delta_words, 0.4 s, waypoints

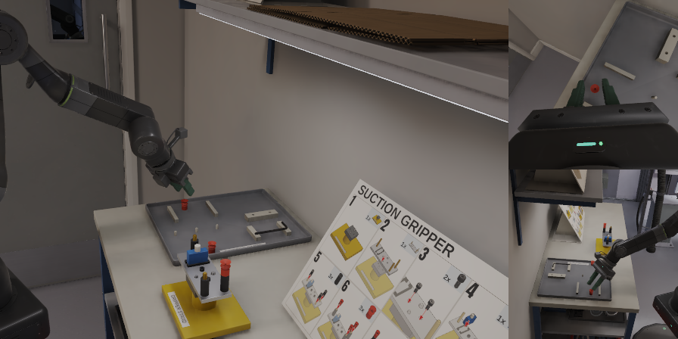R -158 577 1236, 34 80 50, 83 0 -56, 33. Base. Camera 644, 2 38 92, 100 -6 0

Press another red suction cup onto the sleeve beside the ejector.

R down 5 near 1 tipaway 0 B500500500
